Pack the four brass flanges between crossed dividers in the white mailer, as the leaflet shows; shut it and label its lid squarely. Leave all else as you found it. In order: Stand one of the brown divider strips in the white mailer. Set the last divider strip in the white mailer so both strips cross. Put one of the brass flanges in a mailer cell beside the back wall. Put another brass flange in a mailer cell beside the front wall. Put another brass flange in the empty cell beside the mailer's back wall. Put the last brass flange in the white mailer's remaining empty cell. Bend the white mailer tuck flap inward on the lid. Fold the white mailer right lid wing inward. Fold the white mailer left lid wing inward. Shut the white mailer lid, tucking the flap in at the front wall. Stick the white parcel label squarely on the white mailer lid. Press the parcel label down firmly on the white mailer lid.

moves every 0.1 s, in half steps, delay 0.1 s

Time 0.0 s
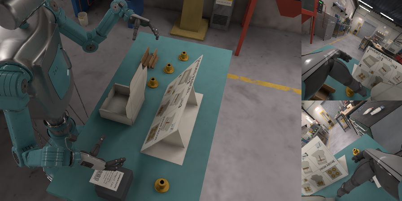C551 R457725371554537576565539434096t515488623i521606624m504606625e366744379 L490706515516539409403491479096t515512623i521394624m504394625e409740549

hold
R500496500 L500494500e498494506
R500482500e490480492 L498482500e493480518
R498466500e482460485 L498466500e491462524
R498454500e483450483 L498454500e491450524
R500446500e489446482 L500446500e495444526
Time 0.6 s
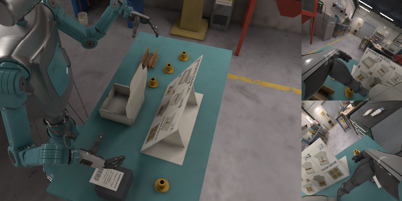C551 R457720371554537576565539434096t515488623i521606624m504606625e364740377 L490701515516539409403491479096t515512623i521394624m504394625e408735552

R500448500e490448486 L500448500e495446522
R500452500e490450490 L500452500e493448516
R500458500e490452496 L500458502e492452512
R500458500e492452494 L500458500e492450512
R500458500e492452494 L500460500e492452512
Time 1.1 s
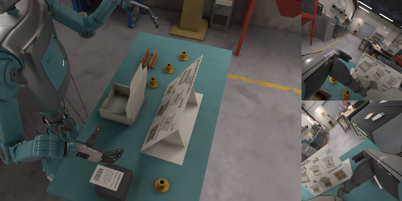C551 R457705371554537576565539435096t515488623i521606624m504606625e361724373 L489687515515539409403491480096t515512623i521394624m504394625e406718558

R500460500e490452494 L502460500e492452514
R500464500e490454496 L502464500e490452514
R500474500e488458498 L500474500e486456514
R502488500e490474498 L500488500e490474514
Re494492496 Le496492510
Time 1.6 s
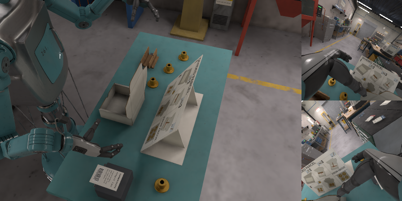C551 R457698371554537576565539435096t515488623i521606624m504606625e359713372 L490679515516539409403491479096t515512623i521394624m504394625e404707561

hold
hold
hold
hold
R489500540504492488500t500505501i500495501m500495500 L492538514512506498500t500496501i500505501m500505500
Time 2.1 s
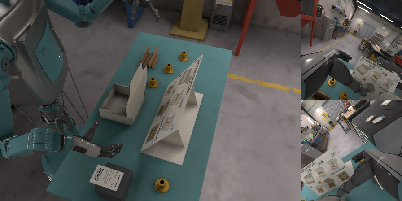C551 R457698371554537576565539434096t515488623i521606624m504606625e358713372 L490679515516539409403491479096t515512623i521394624m504394625e404707562

R477502579509484476500t500510501i500490501m500489500 L483576525524512499500t500490501i500510501m500511500
R469502601509480472500t500510501i500488501m500488500 L477594533528514499500t500489501i500512501m500512500
R469502601509478470500t500512500i500488500m500488500 L477592533530514497500t500488500i500512500m500512500
R473504597511478470500t500512500i500489500m500488500 L479594529530514497500t500488500i500511500m500512500
R477504597511480470500t500512500i500489500m500488500e448504550 L481594529530514497500t500488500i500511500m500512500
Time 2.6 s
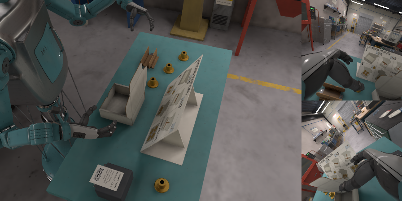C551 R450698396547518586583526450072t515503624i521589626m504590625e348720390 L484702523507560420401497489072t515497624i521411626m504410625e393709569

R481506599511480470500t500513500i500489500m500488500e441488518 L479594529530514499500t500487500i500511500m500512500
R485510600509478472500t500512500i500489500m500488500e452484500 L477592529530514499500t500488500i500511500m500512500
R495512598509478472500t500511500i500488500m500488500e474490499 L477592529530514499500t500489500i500512500m500512500
R503516598511480472500t500510500i500488500m500488500e496500504 L479594527530514497500t500490500i500512500m500512500
R511520600511480472500t500509500i500494500m500495500e514508508 L479596529530514497500t500491500i500506500m500505500
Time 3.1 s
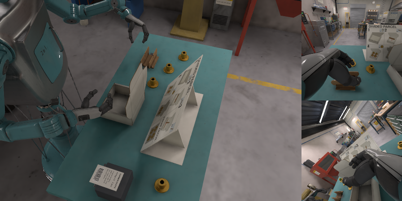C551 R447700422532500595595506468037t515520624i521572626m504572625e338718393 L478728531499579439400500502037t515480624i521428626m504428625e385709573

R515520601509480472500t500504500i500495500m500495500e532514513 L479588527528514499500t500496500i500505500m500505500
R517520601509478470500t500503500i500497500m500497500e544516515 L487554518518508501500t500497500i500503500m500503500
R517522601509478470500m500499500e551516520 L496520506m500501500
R517522601509480472500t501509498i500493498m500497499e557516526 Lt500491498i500507498m500503499
R515520601509480472500t500501500i500499500m500499500e563516530 Lt500499500i500501500m500501500
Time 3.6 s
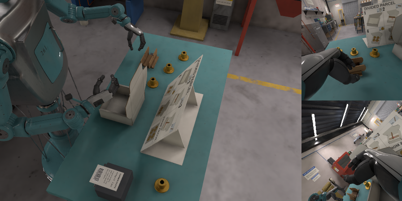C551 R450704447513486598598485485027t515525624i521566626m504567625e347721397 L475741536495587450400500509027t515475625i521434626m504433625e383709574

R515518603509480470500t500506499i500496499m500497499e571514532 L500498500t500499500i500499500
R517518595507482472500t499498501i500503501m500500501e573508530
R510512560505488484500e549502520
R503504522500496494500m500501500e518500505
hold
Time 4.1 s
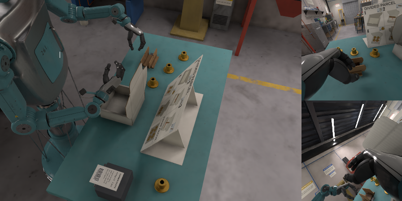C551 R452708468495478597594466497023t515528624i521566625m504566626e364724405 L475741536495587450400500508024t515472624i521434625m504434625e383709574

Rt500499500
hold
B501504497
B503514486
B506529473
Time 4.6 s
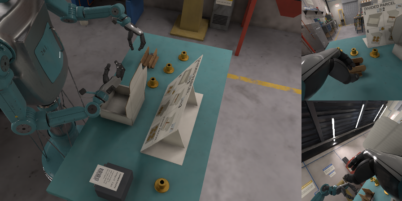C551 R452708468497478598594466495024t515527624i521566626m504566625e363724407 L477740535495587450401500510024t515472624i521434625m504434625e385709576

B509542461
B512550453
B513553450
B512551451
B510545457
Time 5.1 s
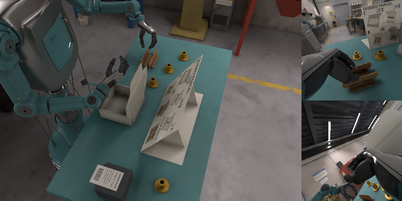C551 R459708478514479597592466479024t515527624i521566626m504566625e360724433 L495741540486586452404499527024t515472624i521434625m504434625e411709595

B508534468
B505519481
hold
hold
hold
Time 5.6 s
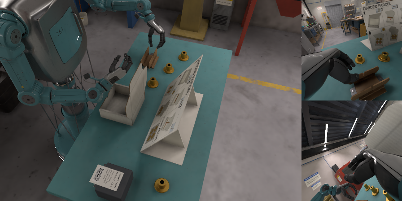C551 R462708481521479595590466473024t515527624i521566626m504566625e360724442 L501741540483587453406499534024t515472624i521434625m504434625e422709601

hold
hold
hold
hold
L500522496
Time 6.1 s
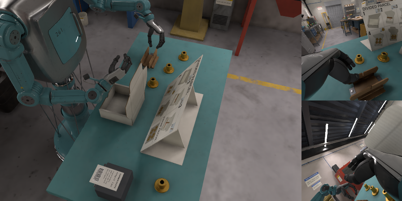C551 R462708481521479596590466473024t515527624i521566626m504566625e360724442 L501741540483587453406500533024t515472624i521434625m504434625e421709601

L502544494500502500500
L502548496
L502540498
L500536500
L500530500
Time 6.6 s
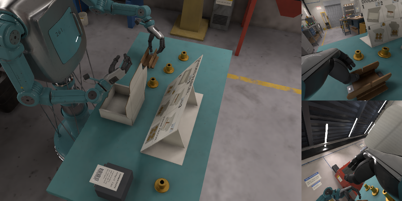C551 R462708481521479596590466473024t515527624i521566626m504566625e360724442 L502751540482586453406499534024t515472624i521434625m504434625e421711598

L500518500
hold
hold
Lt500498500i500503500m500503500
L500500500t500496500i500505500m500505500
Lt500496500m500505500
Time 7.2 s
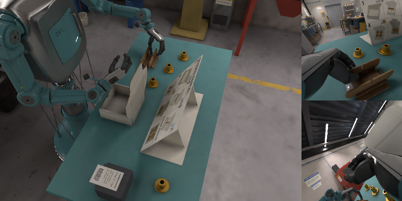C551 R462708481521479596590466473024t515527624i521566626m504566625e360724442 L502754540482587453406500534020t515471624i521436625m504436625e421711597

Lt500496500i500505500m500505500
Lt500496500i500505500m500505500
Lt500496500i500505500m500505500
Lt500496500i500505500m500505500
Lt500496500i500505500m500506500
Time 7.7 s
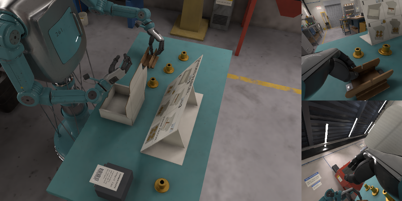C551 R462708481521479596590466473024t515527624i521566626m504566625e360724442 L502754540482587453406500534007t515465624i521443626m504444626e421711597

Lt500496500i500506500m500506500
Lt500496500i500505500
Lt500499499i500502499m500501499
Lt500495498i500503498m500502498
Lt501491497i499504498m500503498
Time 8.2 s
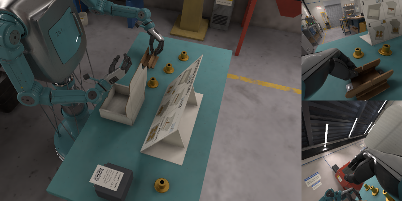C551 R462708481521479596590466473024t515527624i521566626m504566625e360724442 L502754540483587453406500534001t515463625i521448626m504447626e421711597

Lt501489497i499505498m500504498
R500500502 L500496500
R502498512 L500476500i500507497m500505498
R505494524 L500452500
R505492530500502500500 L498442500498500498500
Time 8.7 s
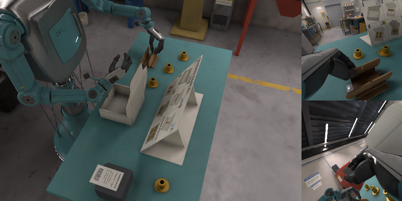C551 R462707484520479596590466473024t515527624i521566626m504566625e361724443 L502749539483587453406500534000t515461624i521448625m504448625e421710599

R505492528 L496444498496502500500
R503496518 L490450494490502502500
R502498506 L484456487482502499500
L477464481474504499500
L471468477468504501500
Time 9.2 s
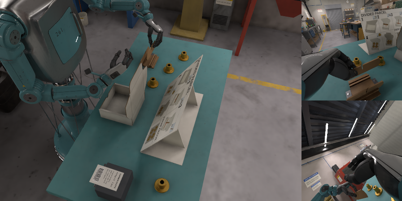C551 R463706487521479595590466472024t515527624i521566626m504566625e361724446 L498736537482580443407505536000t515461624i521448625m504448626e419710601

L469472475464504501500
L467474475464504501500
L469474475464504501500
L467472475464506501500
L467472475464506499500
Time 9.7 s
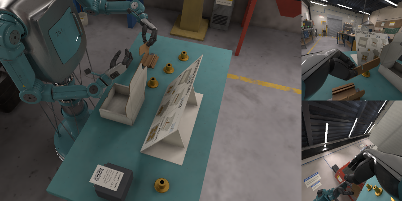C551 R463706487521479595590466472024t515527624i521566626m504566625e361724446 L490727529479558421408516536000t516461624i521448625m504448626e410714598

L467474475464504499500
L469474473464504501500
L469474473464504501500
L467476473464504501500
L467476473464506501500
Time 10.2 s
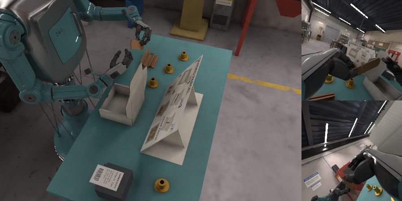C551 R463706487521479595590466472024t515527624i521566626m504566625e361724446 L481719522476530407409528532000t515461624i521448625m504448626e401719590

L467474471464506501500
L471476473466504501500
L481486483480502499500
L494494494492502500500
hold
